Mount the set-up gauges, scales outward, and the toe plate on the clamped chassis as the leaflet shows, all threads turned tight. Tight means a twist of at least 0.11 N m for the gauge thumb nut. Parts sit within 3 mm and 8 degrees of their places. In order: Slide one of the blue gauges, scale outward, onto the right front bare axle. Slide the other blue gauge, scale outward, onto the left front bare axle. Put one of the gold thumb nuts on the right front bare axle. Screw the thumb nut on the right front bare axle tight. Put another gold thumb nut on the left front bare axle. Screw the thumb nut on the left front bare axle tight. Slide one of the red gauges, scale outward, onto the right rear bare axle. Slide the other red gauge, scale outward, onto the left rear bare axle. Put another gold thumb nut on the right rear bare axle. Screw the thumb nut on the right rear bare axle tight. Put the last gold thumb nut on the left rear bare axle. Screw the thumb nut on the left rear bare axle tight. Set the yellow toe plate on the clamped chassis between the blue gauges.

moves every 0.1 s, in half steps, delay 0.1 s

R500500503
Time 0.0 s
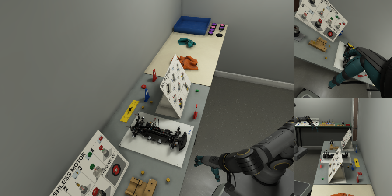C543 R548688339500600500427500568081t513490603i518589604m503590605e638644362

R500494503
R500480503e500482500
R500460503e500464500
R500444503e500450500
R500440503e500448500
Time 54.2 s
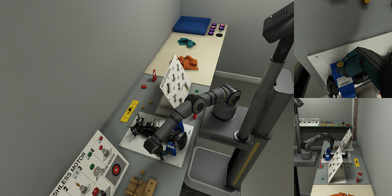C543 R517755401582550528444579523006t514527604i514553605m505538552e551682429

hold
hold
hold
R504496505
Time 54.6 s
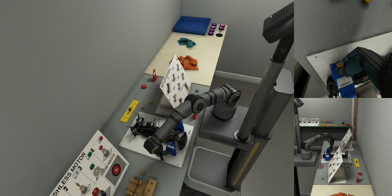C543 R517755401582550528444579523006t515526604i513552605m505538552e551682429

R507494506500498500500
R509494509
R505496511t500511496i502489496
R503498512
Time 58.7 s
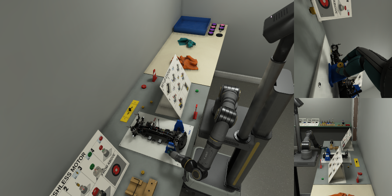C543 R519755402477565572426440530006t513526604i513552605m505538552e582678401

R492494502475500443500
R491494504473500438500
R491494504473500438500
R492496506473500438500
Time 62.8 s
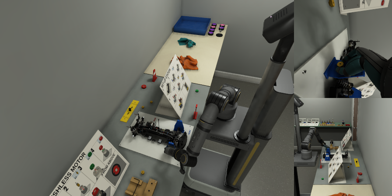C543 R520755404505578563410476537006t514528604i513553605m505538552e577667408

R509502500526498559500
R507502501519500544500
R505502502512500530500
R503500501506500517500
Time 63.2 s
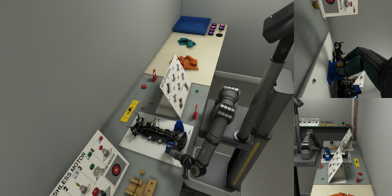C543 R520755404482567572423445531006t514528604i513553605m505538552e581675403

hold
hold
hold
R502498499
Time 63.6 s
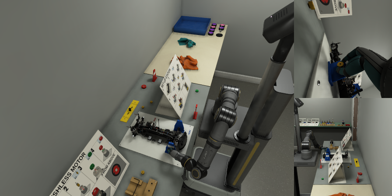C543 R520755404477563574427439530006t513527604i513553605m505538552e582678401

R501500497
R499500494
R499498494
hold
R500498496
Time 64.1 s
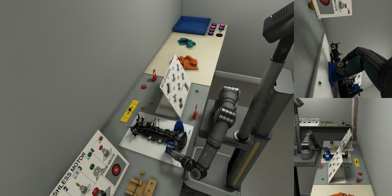C543 R519755404477563574427439530006t512528604i513553605m505538552e582679401

hold
R500498496500500500500
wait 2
Rt502507498i502491497
Rt501502499i501497499
Rt500499500i500501500
Rt500499500
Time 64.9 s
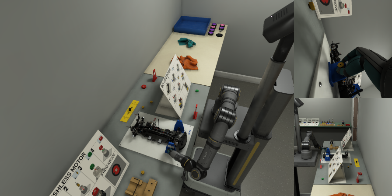C543 R519755404477563574427438530007t512527604i513554605m505538552e582679401

Rt500498500i500501500
Rt500498500i500502500
Rt500496500i500503500
Ri500503500
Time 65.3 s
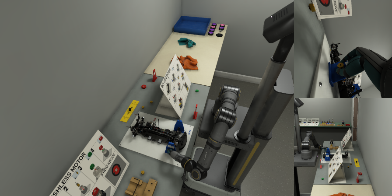C543 R519755403477563574427439530011t512524604i513557605m505538552e582679401

Rt500497500i500501500m500499502
Rt501497500i500501500m500500505
R499498503498500496500m500500505
R500494504490500483500t501498501m500500505
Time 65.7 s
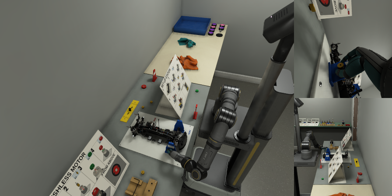C543 R519755403477563574427439530014t512521604i513559605m505537555e582679401

R499488507478498464500
R493486508468500438500
R486486509462500414500m500500502
R482492509455500395500
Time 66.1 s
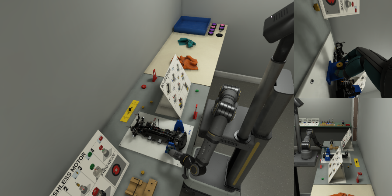C543 R520754403490574567417457535017t513519605i513560605m505537559e579670405

R482496509450500384500m500500502
R483500510447500379500
R483504510446500377500t500504500i500497500m500500502
R487508510449500383500t500506500i500495500
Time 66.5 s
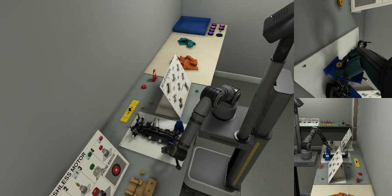C543 R519754404544578545412529537017t513519605i513560605m505537561e565662422

R491512509454502393500t500506500i500495500
R494512507462502416500t500505500i500495500
R498510505474502441500t500502499i500498499
R502502504491500480500t500509497i501491497m500500498
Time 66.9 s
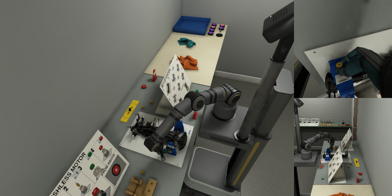C543 R518755404588540526454587519008t513525605i513554606m505537563e549687432

R504496503507500514500t502518494i503484494m500500497
R507490501523500553500t502523491i503480492
R508488498534500581500m500500497e551362482
R510486498542500604500
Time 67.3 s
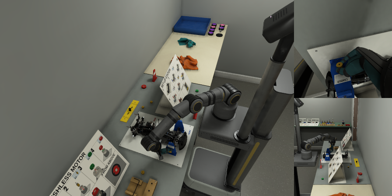C543 R518755404585545527449584522005t513527604i513553604m505537560e550681431

R513486494548500616500i504480492m500500497
R514488493551500622500
R516494492552498624500
R516500492548498616500m500500498
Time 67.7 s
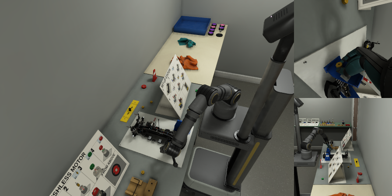C543 R519754404542579545411525538004t512528604i517553605m505537557e566662421

R514504493544498607500t504519492i498479491m500500498
R512506497536498589500
R508506498527498567500t504514495i495483493m500500499
R501504502511498524500t503503500i494497499
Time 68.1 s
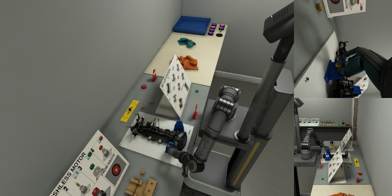C543 R520754403485571568420451534000t510531602i524547604m505537555e582673403

R494498507493500481500t502497501i497505501m500500501
R491492513476502440500t502497501i500505501
R486492513466502414500t502498500i501506501
R483496515459502394500t501498500i501507501
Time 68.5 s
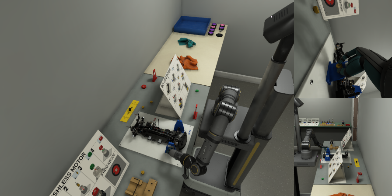C543 R519754403494577564414464536004t510527604i519550604m505537555e578666409

R483500515453500381500t501495500i500509502m500500501
R482504517449500374500i500510502
R484508518447500374500t502502501i496508501m500500507
R488510512448500381500t502504500i493499499m500500506
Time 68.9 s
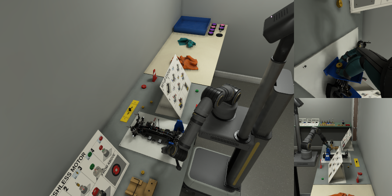C543 R519754404551575542415537536013t511523604i520559606m505537557e561665425

R490512507451502392500t502511498i495489497m500500502
R494510505461502412500t501500500i496497500m500500501
R496508506471502439500t500499500i499498500
R500502504489500476500t500507498i500496499
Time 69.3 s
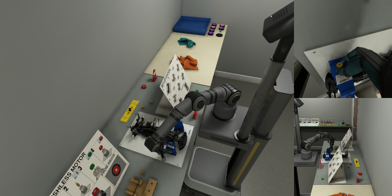C543 R518755404587541526454586520008t513525604i513555605m505537561e549687431

R504496503504500514500t501516495i502487496m500500498
R505490502522500551500t502523491i503481492m500500497e525390501
R506486499533500579500t502521492i503482493
R510484498542500604500t502521492i503482493m500500497
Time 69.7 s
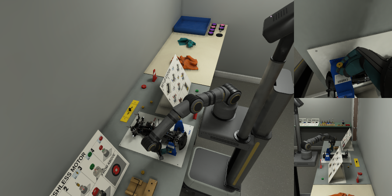C543 R518755404582549528444579524005t513527604i513553604m506537560e552674431

R513486494548498616500
R514490493549498623500m500500497
R516494492549498623500
R517498494547500617500
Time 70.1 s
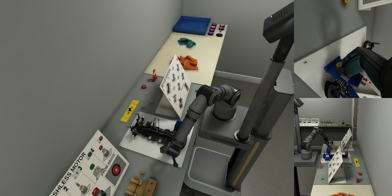C543 R519754404534580549409515538005t512528604i513553604m506537556e571661417

R515504495544500607500t503521492m500500498
R512506497537500588500
R508504498529498566500t502516494i502486495
R503500501510498522500t501505499i501495499m500500501
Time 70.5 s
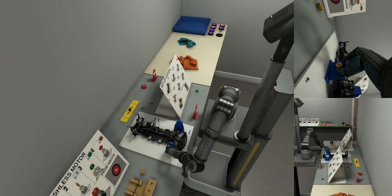C543 R520754404489573567418455535004t512528604i513553604m506537554e581670405

R496496502492500479500t500499500i500501500
R489492505474502441500t500499500i500501500
R486492504464500415500t500499500i500502500
R484494508455500395500t500498500i500502500
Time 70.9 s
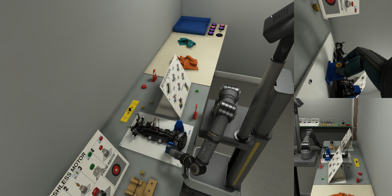C543 R520754403490574567417457535008t512526604i513555605m506537555e580670405

R482498509452500384500t500496500i500503500
R481502511448500376500
R483506510445500375500t501503500i500499500m500500507
R487508510447500383500i500497500
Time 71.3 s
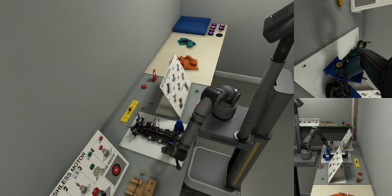C543 R519754404544577545412528538012t512522604i513558605m506537555e566662421

R491510509452502394500
R496510506462502416500t500501500i500497500
R500510504474502439500t500499500i500497500
R502504504490500478500i500497500
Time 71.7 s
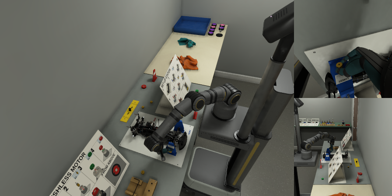C543 R518754404586544527450584521008t513526605i513555605m506537562e550682431

R504498503507500514500t500508498i501494499m499500499
R507490501523500553500t501518494i502487495m500500497
R508486498534500581500t502524491i503481492e553360481
R512486497544500603500m500500497e581366462
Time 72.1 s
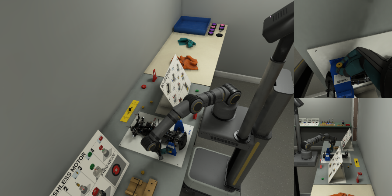C543 R518755404585545527449584521006t512527604i513553605m505537561e550681431

R513486494548500616500i503481492m500500497
R516490492552500624500
R516494492550498625500m500500497
R517498494547498617500
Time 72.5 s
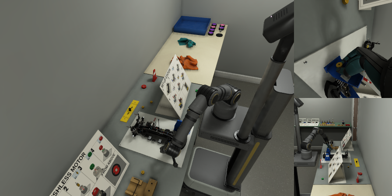C543 R519754404534580549409515539005t512528604i513553605m506537557e571662417

R515502495542498604500
R510502498529498570500t504521491m500500498
R504500498515498537500
hold
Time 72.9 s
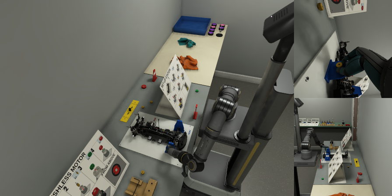C543 R520754404491575566416459535004t512528604i513553605m506537555e580669406

Rm500501498
hold
R500498500503502501500
R503500501509502518500
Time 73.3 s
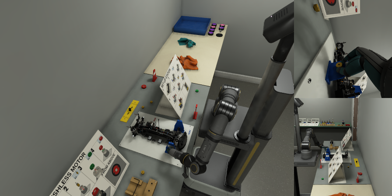C543 R520754404486573567418454534005t512528604i513553605m506538553e581671404

R504504503515502533500
R503504501512500530500
R501502502508500516500t503518494i503484494
Rt502511497i502490497
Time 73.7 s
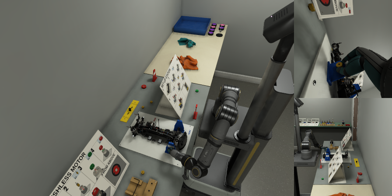C543 R520754404477566572426440531005t513528604i513553605m506538552e583676401

Rt502508498i501492498
Rt502509497
hold
hold
hold
R500500504
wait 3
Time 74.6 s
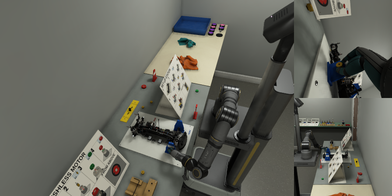C543 R520754404476564573427439530006t513527604i513554605m506538552e584677401

R495498503491500482500t501505499i501496499
R493494503483500459500t499500500i500499500
R488492503471500434500t500499500i500501500
R485492505463500413500t500499500i500502500
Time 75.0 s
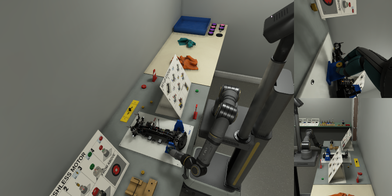C543 R520754404490574567416457535008t513526604i513555605m506538552e580670405

R481494507455500395500t500498500i500502500
R480496509452500384500t500498500i500503500
R481500511447500379500t500496500
R483504510446500377500
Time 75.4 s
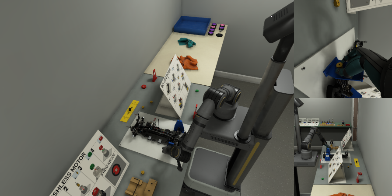C543 R519754404537579548410519538012t512524604i513557605m506538552e570662417

R487508510449502383500t500497500m500499502
R491512509454502393500t500498500i500501500m500499506
R494512505462502416500t500498500m500499507
R497510504473500438500m500499506
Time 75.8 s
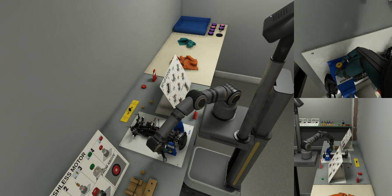C543 R518755404583548528446581523015t512521604i513559605m506537556e552675430

R501504502484500466500m500500504
R504502503
Rm500500502
hold
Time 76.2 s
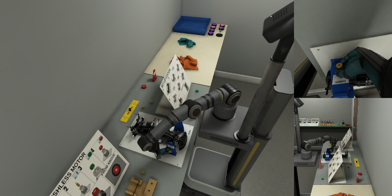C543 R518755404592532524464592515016t512519604i513559605m506536562e549694431

hold
hold
hold
R503498501
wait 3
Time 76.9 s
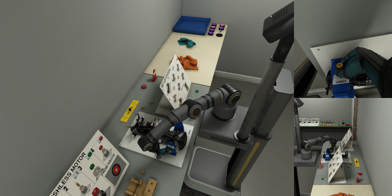C543 R518755404592532524464592515016t512519604i513559605m506536562e549693431

R499496503t500503500i500497500
Rt500505500i500495500
hold
R501498502501500502500t500504500i500495500
R501496502506500513500t500504500i500496500
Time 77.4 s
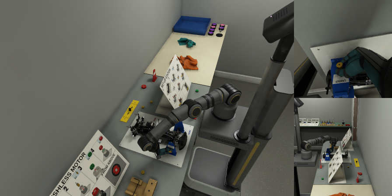C543 R518755404592532524464592515010t512523604i513555605m506536562e549693431

R503492501513500532500t501504499i501495499
R504488500523500558500t501512496i502487495m500500498
R508486498534500581500t502519492i503480491m500500497e553358481
R511484495544500603500t503520492i504479491
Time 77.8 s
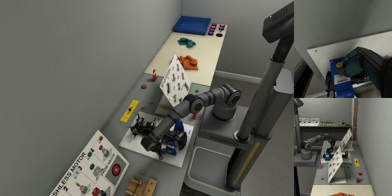C543 R518755404585545527449583522006t512526604i513553605m506536562e550681431

R514486491548500616500t503520492i504479491m500500497
R515488490550498625500
R517494490550498625500t503519493m500500497
R517498490547498619500
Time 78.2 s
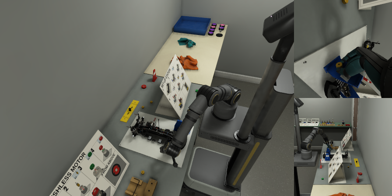C543 R519754404542578545411525538004t512528603i514552605m506536558e566662421

R516504492544498607500
R513506494537496588500m500500497
R509506496527498567500t503515495i502484494m500500498
R504502498509498524500t501505499i500494499m500500501
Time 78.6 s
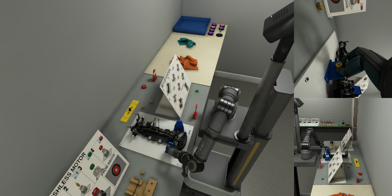C543 R520754404489573567417456535004t512528603i514552605m506536555e581670404

R496496502493500481500t500499500i500501500
R490492502476500440500t500498500
R485492505466500414500t500498500i500501500
R483494506457500394500t500498500i500501500
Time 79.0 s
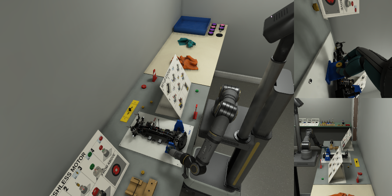C543 R520754404490574567417457535007t512526604i514555605m506536556e581670405

R482496509452500384500t500496500i500504500
R481500511447500379500
R484504512446500377500t501502501i499497500m499500506
R487508510449500383500
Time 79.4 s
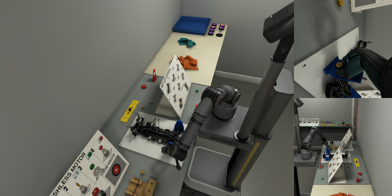C543 R519754404551575542415538536013t512522604i514558605m506536557e561664425

R491512509454502393500t501504501i499495500
R494510507462502416500t501502499i500497499
R498508505474502441500t501508497i501490497m500500499
R502502504491500480500t501516494i502484494m500500497
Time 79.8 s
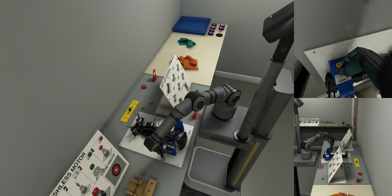C543 R518754404586544527451584521008t513525605i513555606m505536562e550682431

R505498502507500514500t502521492i504479491
R507490501523500553500i504480492m500500497e527386496
R510488498534500581500m500500497e553360481
R514486491542498604500i495480491
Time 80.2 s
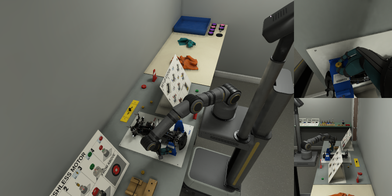C543 R518754405586544527450584522004t513528604i522552605m505536559e550681431

R515488490548498619500t504519493i495479491m501500497
R518492491550498625500
R518498496551498626500t505516494i494485493m500500498
R520500504549500618500
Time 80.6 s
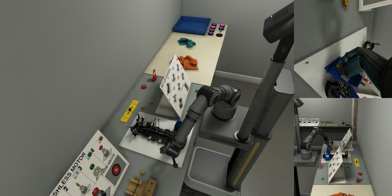C543 R519754402534580548409516538001t509530603i516550605m506536555e571662416

R519502508545500609500t506516494i501484493m500501498
R519502511536500591500t506513495i502487494
R515502513527500567500t505512496i501489495
R509500514509502524500t504507498i500493498m500500502
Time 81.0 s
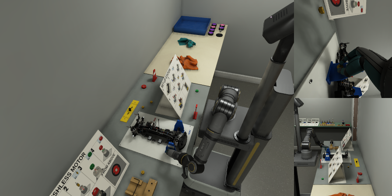C543 R519754402484572568419451533002t510529603i515550604m506537553e583673402

R500496513493504481500t503497500i499502500m500499506
R494492516477504442500t503491501i499509501m500499507
R489490519467504416500t502490501i498510501m500499506
R485492520458502396500i498511502m500500504
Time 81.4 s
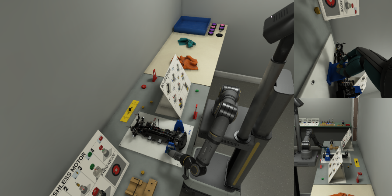C543 R519754402495576564414464535008t512524604i516552604m506536559e579666408

R482496522452502384500t500497501i497512502
R482500524448502376500t500499500i496513502
R483506526447502374500t500506500i496506502
R488510526451502382500t500508500i497501502
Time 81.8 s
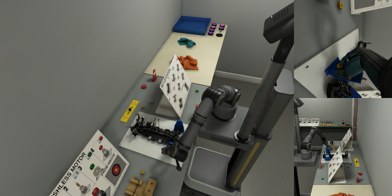C543 R519753402544578545412528537014t512519605i515553604m506536562e566662421

R491514524454500393500i497505501
R500512522464500415500t500502499i498503500
R503510521476502440500t501507498i499497499m500500499
R507504519494502478500t502514495i501489497m500500497
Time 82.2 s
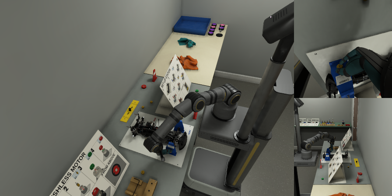C543 R517754403587541526454587518005t513526604i515551604m506536562e549687431

R509498515509502514500t502519492i501483493
R513492514527500552500m500500497
R515488513538500580500i502484493m500500497e553360481
R517484512547500604500
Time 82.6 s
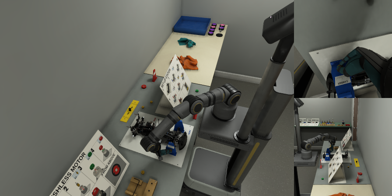C543 R517755402585546526449584520000t514531602i513550604m506536559e550681431

R519486508553502617500m500500497
R522490505554502623500t499514494
R522496505553502626500
R522500505549500618500m500500498
